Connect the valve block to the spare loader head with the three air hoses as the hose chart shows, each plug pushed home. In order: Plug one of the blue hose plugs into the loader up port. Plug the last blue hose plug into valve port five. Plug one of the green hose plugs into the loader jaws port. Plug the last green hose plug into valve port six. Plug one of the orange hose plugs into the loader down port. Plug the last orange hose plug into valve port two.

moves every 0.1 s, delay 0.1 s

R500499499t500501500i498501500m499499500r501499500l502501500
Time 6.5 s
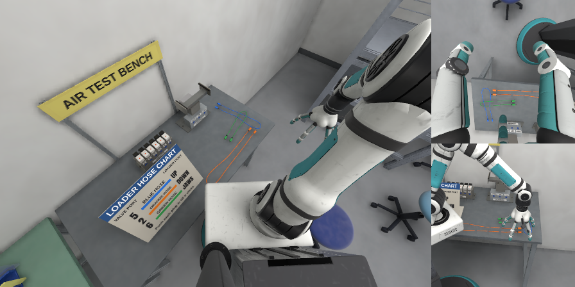C561 R616661356500600500400500497158t500410647i585472647m553573647r447573647l415472647e569534292

Rt500504500i494502501m496495501r504495501l506502501
Rt500507501i481506505m488484505r512484505l519506505
Rt500508502i481506505m488484505r512484505l519506505
Rt500509502i481506504m488484504r512484504l519506504
Rt500508501i481506502m488484502r512484502l519506502
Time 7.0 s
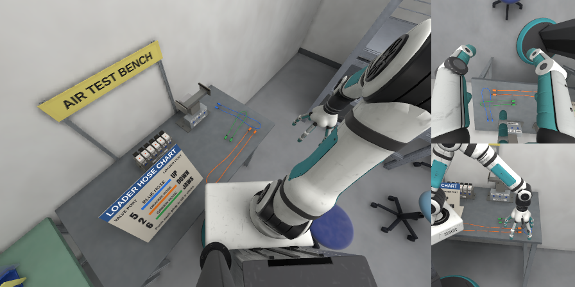C561 R616661356500600500400500497138t500417648i570477651m543560651r457560651l430477651e569534292

Rt500507501i481506501m488484501r512484501l519506501
Rt500507499i483506499m490485499r511484499l517506499
Rt500508499i487504498m492489498r511484498l513504498
Rt500510499i491503498m495492498r511484497l509503498
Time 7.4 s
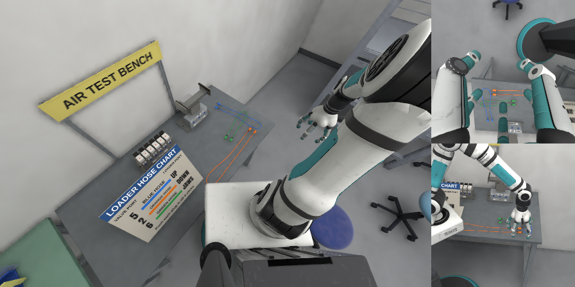C561 R616661356500600500400500497100t500427649i548484652m530541652r471541652l452484652e569534292

Rt500510498i493502497m495494497r511485495l507502497
Ri494502497m496495497r511485494l506502497
Ri494502497m496495497r511486493l506502497
Ri496501498r510486492l504501498
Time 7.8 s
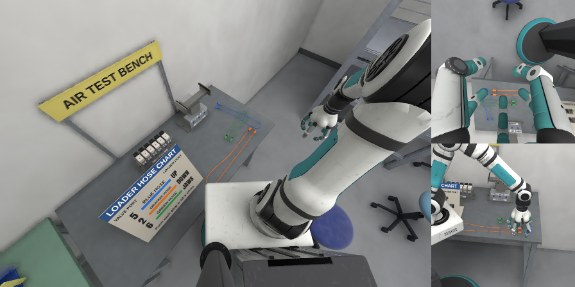C561 R616661356500600500400500497066t500440647i536488648m522531649r486520646l464488648e569534292

Rr510487491
Rm499499499r509487490
R500499498r509488489
Rr508489488
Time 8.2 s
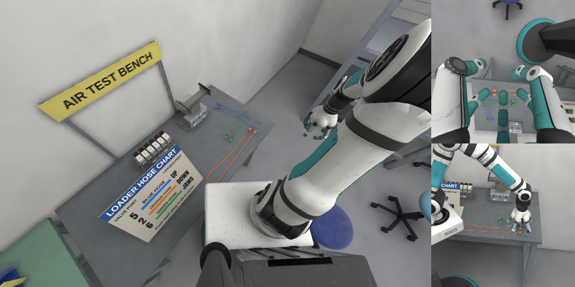C561 R616661356500600500400500497052t500440646i534489647m521529647r496505637l466489647e569534292

Rr507490488
Rr507490487
Rr506491486
Rr506492486 B501499500
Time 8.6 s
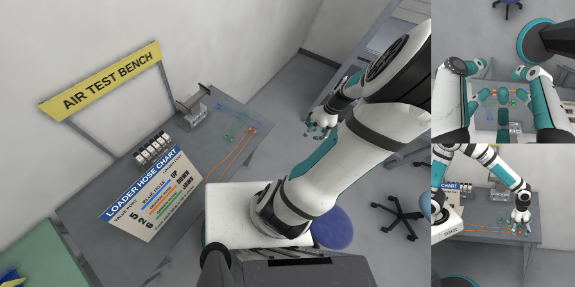C561 R616661356500600500400500497053t500440646i533489647m520528647r506492622l467489647e569534292

Rr505493485 B507494500
Rr503495487 B518486500
Rr502498490 B529477500
Rr501499492 B538470500
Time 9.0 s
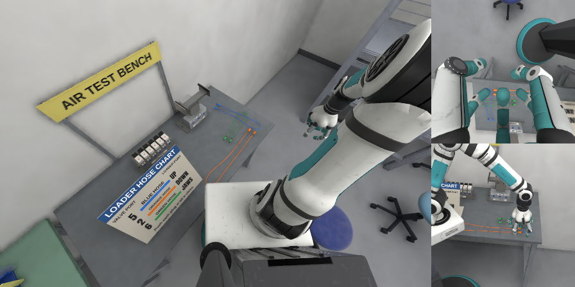C561 R616660357500600500400500497061t500441646i533489647m520528647r512483605l467489647e570534294

Rr500500493 B543465500
Rr499501494 B545464500
B542466501
B536471501
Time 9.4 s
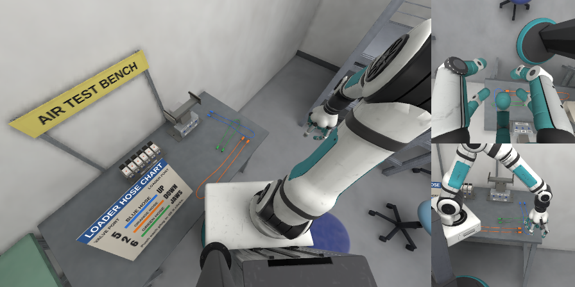C561 R616661356500600500400500497061t500441646i533489647m520528647r513483595l467489647e568534292

B527478500
B515488500
hold
hold
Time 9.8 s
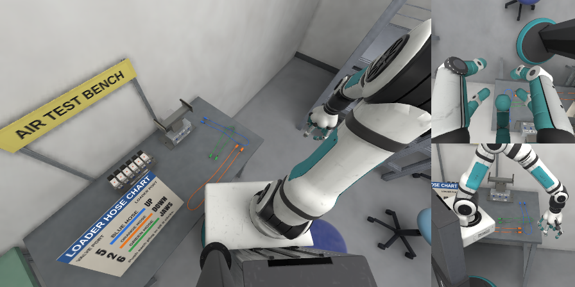C561 R615661355500600500400500497060t500441646i533489647m520528647r512483593l467489647e567534290

hold
hold
hold
hold
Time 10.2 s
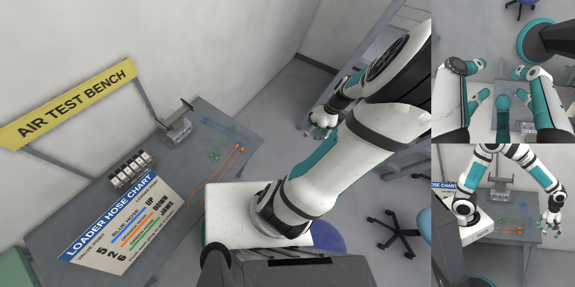C561 R616661356500600500400500497060t500441646i533489647m520528647r512483593l467489647e569534293

hold
hold
R490504503
R479509510500501500500
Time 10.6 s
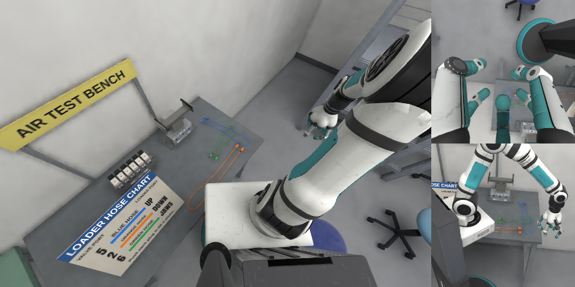C561 R616661356500600500400500497060t500441646i533489647m520528647r512483593l467489647e569534292

R467515516500502500500
R460518520500503500500
R455520523500503500500
R454521523501503500500
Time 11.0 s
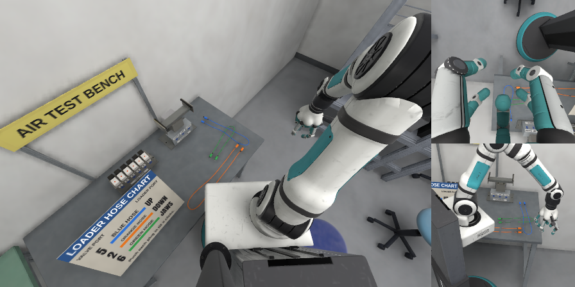C561 R601668364500600499400500500060t500441646i533489647m520528647r512483593l467489647e566536299

R454521523501503500500
R454521523501503501500
R454521523500503501500
R454521523500503501500
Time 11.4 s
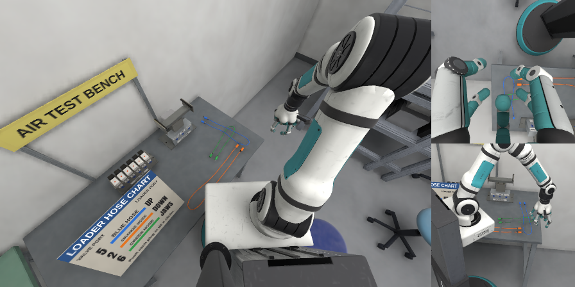C561 R584676373501600500400501504060t500441646i533489647m520528647r512483593l467489647e562539307

R454522522501503501500
R454521523501503500500
R454521523501503500500
R454521523501503501500
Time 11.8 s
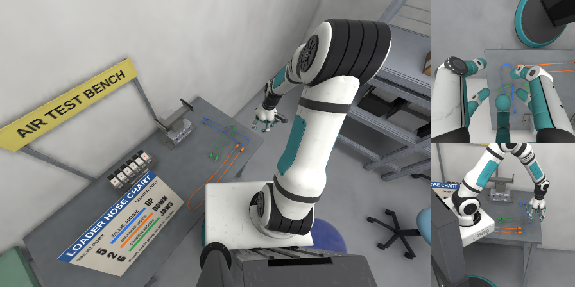C561 R564686383501600499400501509060t500441646i533489647m520528647r512483593l467489647e556545318

R455521523501503501500
R455521523501503501500
R455521523501503501500
R455521523500503501500
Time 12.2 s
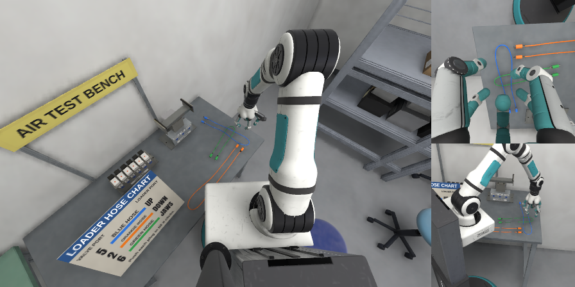C561 R542696395500600500401500514060t500441646i533489647m520528647r512483593l467489647e544556331

R455521523500503500500
R454521523501503500500
R454521522501503501500
R455521522501503501500
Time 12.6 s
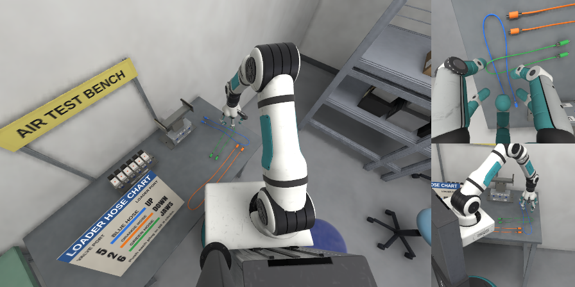C561 R522706405501600499402501518060t500441646i533489647m520528647r512483593l467489647e534569339

R456521523501503501500
R456521523501503501500
R456522523500503501500
R456521522501503500500
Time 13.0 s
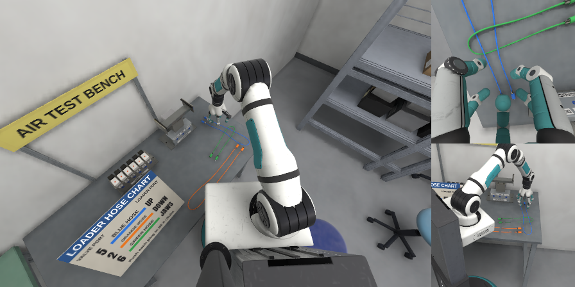C561 R505714414500600500402500522060t500441646i533489647m520528647r512483593l467489647e526581343

R461519519501502500500
R469517516501502501500
R480514511
R489511505
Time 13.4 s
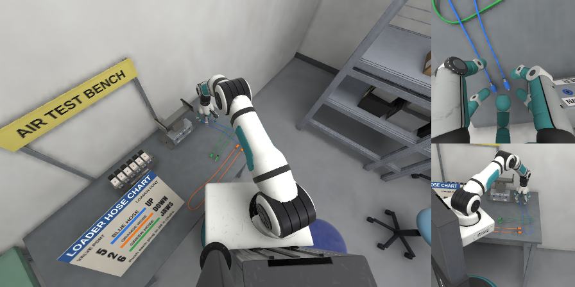C561 R489723423501600500403501526060t500441646i533489647m520528647r512483593l467489647e518599346

R496506502
hold
hold
hold
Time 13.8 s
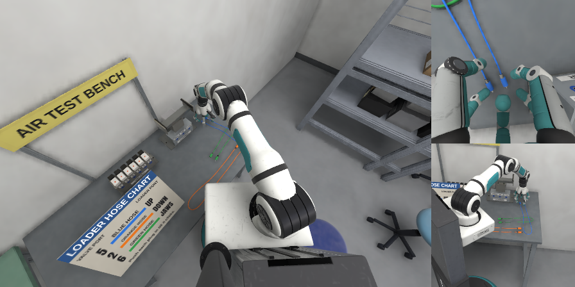C561 R485726425500600500403500526060t500441646i533489647m520528647r512483593l467489647e517605347

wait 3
R501498499
R502498499
hold
hold
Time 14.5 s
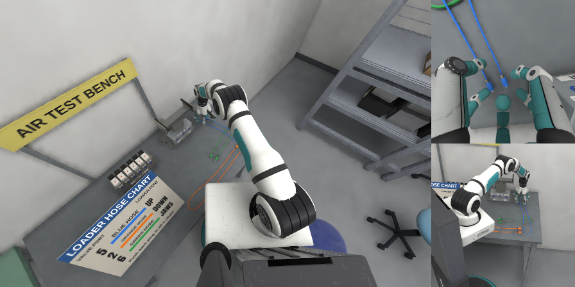C561 R485726425500600500403500526060t500441646i533489647m520528647r512483593l467489647e517604347

hold
Ri493502501m496494501l507502501
hold
Ri492503500m495493500l508503500
Ri492503499m497495499l508503499
hold
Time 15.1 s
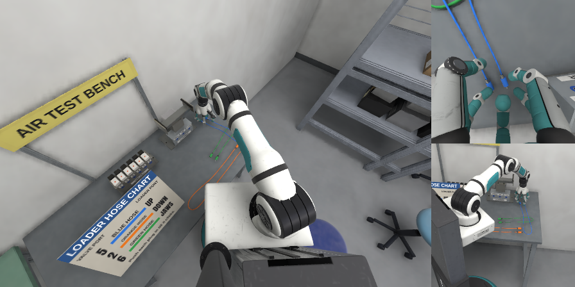C561 R485726425500600500403500526055t500441646i526491648m516522647r512483593l474491648e517604347

hold
hold
hold
hold
R502502498500492500500
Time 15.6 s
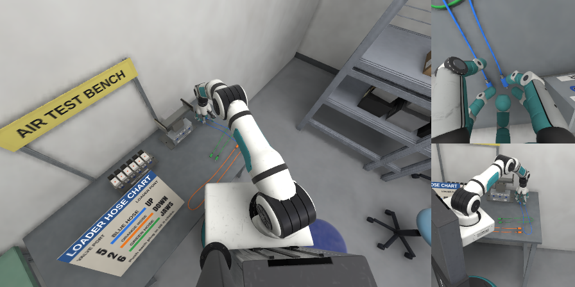C561 R485726425500600500403500526054t500441646i521493647m515520647r512483593l479493647e517604347

R503507498500484500500
R505513499500481500500
R505516499500482500500
R503516498500488500500
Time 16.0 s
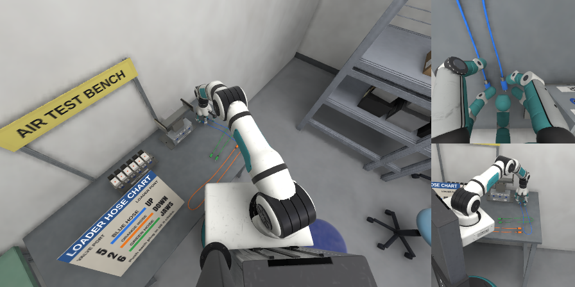C561 R487731424500600500400500504054t500441646i521493647m515520647r512483593l479493647e517608348

R501514498
R501510499
R501507499
hold
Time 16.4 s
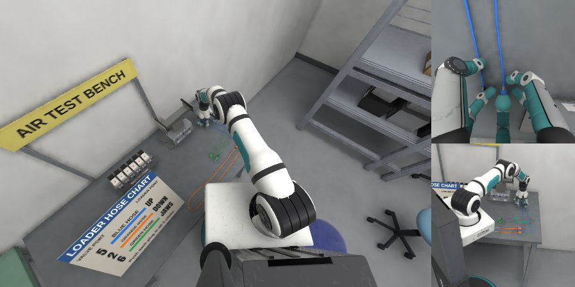C561 R487736424500600500400500497054t500441646i521493647m515520647r512483593l479493647e517613348

hold
Ri500500499
Rl499500499
hold
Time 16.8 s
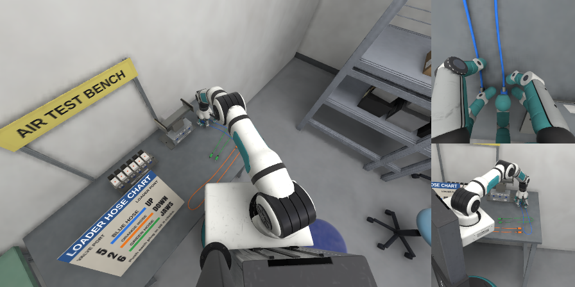C561 R487737425500600500400500497054t500440646i521493647m515520647r512483593l479493647e517613348

Rm499500500
Ri500500501
R501499498l500500501
R501498498m498500500
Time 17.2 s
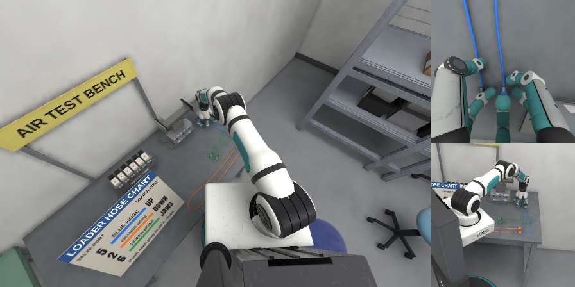C561 R487737425500600500400500497054t500440646i521493646m514520647r512483593l478493646e517613348

R501498499m499500500
Rm501500500
R501498499m501500500
hold
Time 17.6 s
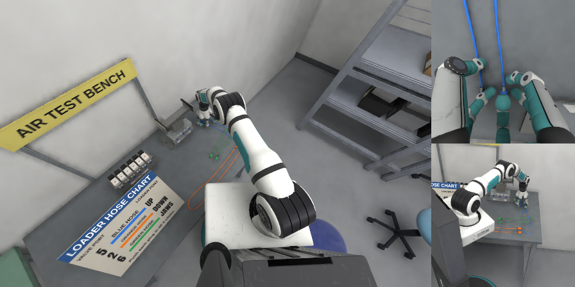C561 R487736424500600500400500497054t500440646i521493647m514520647r512483593l478493647e517613348

hold
hold
hold
Rm496494500l506502500
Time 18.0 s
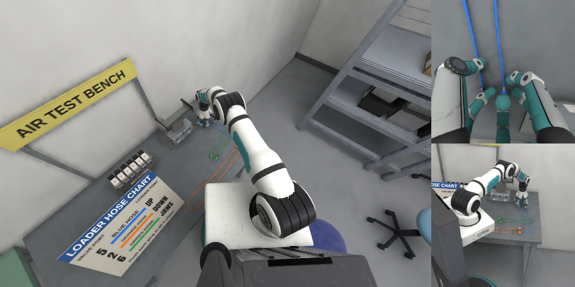C561 R487736424500600500400500497054t500440646i521493647m514520647r512483593l478493647e517613348

hold
Rl506502500
Rm496495500l506502500
Rm496495500l506502500
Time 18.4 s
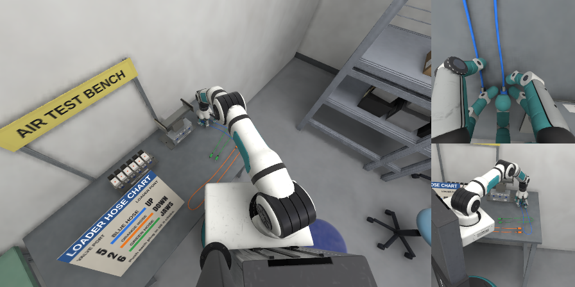C561 R487736424500600500400500497050t500440646i521493647m511515647r512483593l484495647e517613348

Rm496495500l507502499
Rm496494499l507502498
Rm496494499l509503497
Rm496494498l509504496
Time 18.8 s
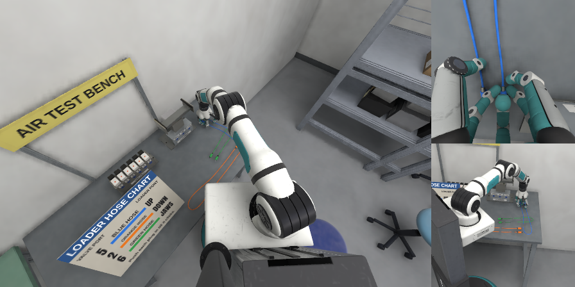C561 R487736424500600500400500497047t500440646i521493647m508511648r512483593l489496648e517613348

Rm494492497l509504496
Rm494494497l506504497
Rl505504497
hold
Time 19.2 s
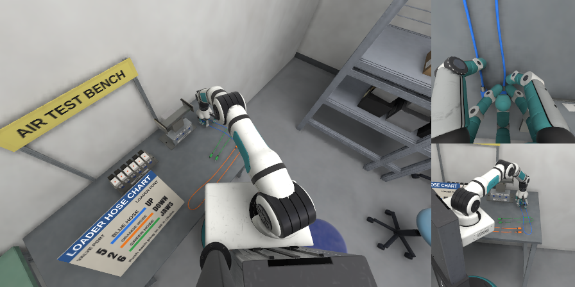C561 R487736425500600500400500497045t500440646i521493647m508509649r512483593l492496648e517613348

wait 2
R502499499
R502498499
R501496499
R501493499
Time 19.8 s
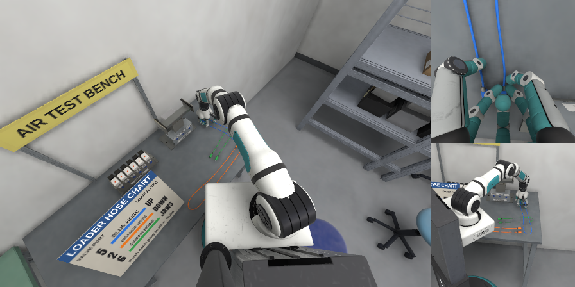C561 R487736424500600500400500497045t500440646i521493647m507509649r512483593l492496648e517612348

R501489499
R501486499
R501485499
R501485499
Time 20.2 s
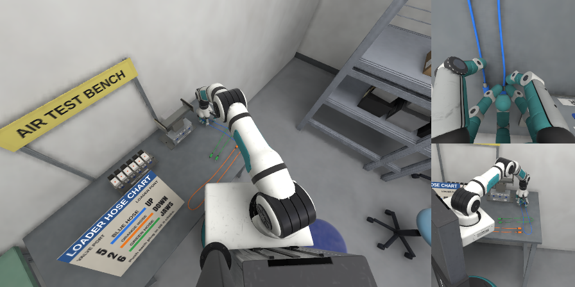C561 R487732424500600500400500497045t500440646i521493647m507509649r512483593l492496648e517609348

R501488499
R501491499
R501495498
hold
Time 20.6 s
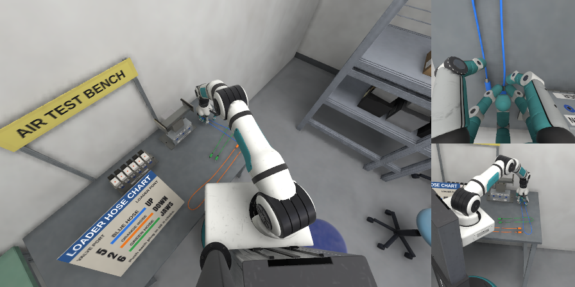C561 R487727424500600500400500497045t500440646i521493647m507509649r512483593l492496648e518605347

hold
hold
R500500490500501501500
R499502480501502501500
R497503468502504502500
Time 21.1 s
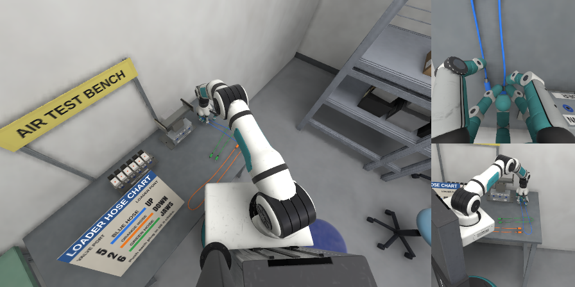C561 R487728423500600500400500498045t500440646i521493647m507509649r512483593l492496648e517603347

R495504459502505503500
R489501455501505502500
R482498456500505501500
R476495461499505500500
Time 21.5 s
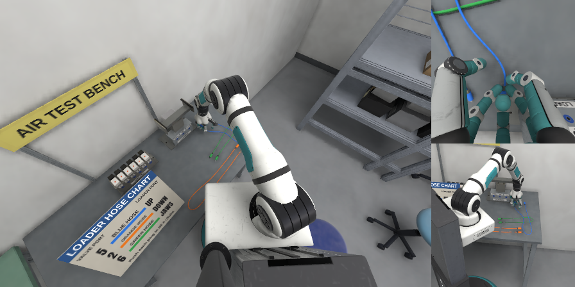C561 R483729408497600503400497504045t500440646i521493647m507509649r512483593l492496648e514591343

R474493466499505499500
R475491472499504499500
R479492478499503499500
R486494485499502499500
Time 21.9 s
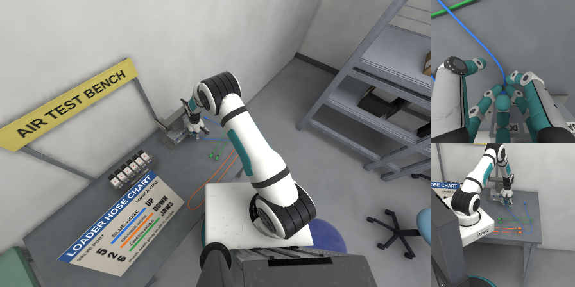C561 R473727393498600502401498511045t500440646i521493647m507509649r512483593l492496648e507585337

R492496489499502500500
R496497494
hold
hold
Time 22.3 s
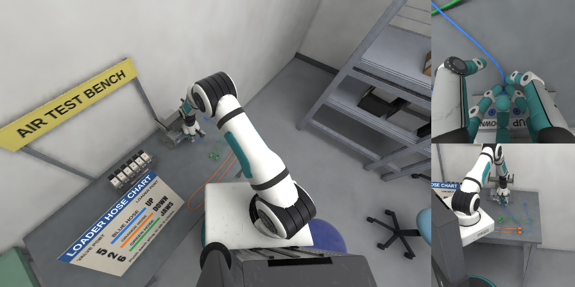C561 R468725389499600501401498514045t500440646i521493647m507509649r512483593l492496648e505583334

hold
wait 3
R497499493500495500500
R493499488501490500500
R490499484501488500500
